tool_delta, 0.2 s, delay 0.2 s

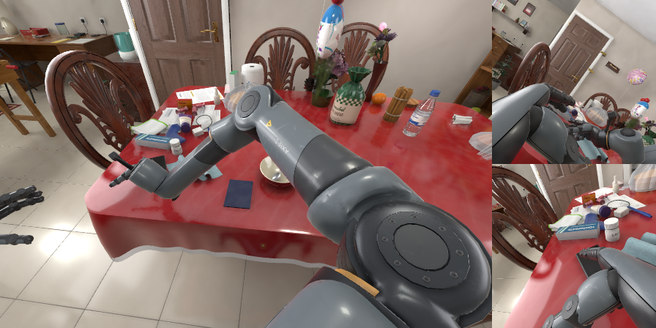R -400 505 497, -78 62 5, 19 16 97, 96, tips 35 -15 121, 32 133 107, 6 148 107, -13 38 59. L -479 382 259, 87 18 47, 43 22 -88, 96, tips 17 13 122, 29 -106 123, 6 -107 125, -18 -107 121. Head -38 42. Camera 566, 0 67 74, 100 0 0

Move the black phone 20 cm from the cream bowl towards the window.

R495500505500499501500t500500500i500499501m500500500r500500500 L500500500
